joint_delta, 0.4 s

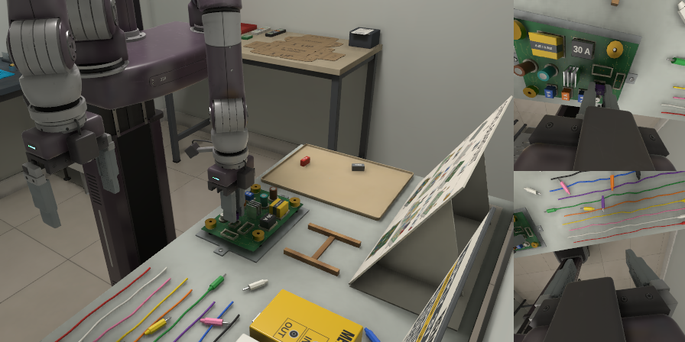R joints 45 15 31 106 0 28 -45, 299 -428 243, 0 1 -100, 0 -100 -1, 94. L joints -48 57 27 79 0 18 47, 334 -119 52, 0 0 -100, -1 -100 0, 17. Torso joints 828. Base. Camera 833 -739 606, -50 71 -50, 82 57 -2

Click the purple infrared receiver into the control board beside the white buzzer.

L499518499486500497504484 B500500500
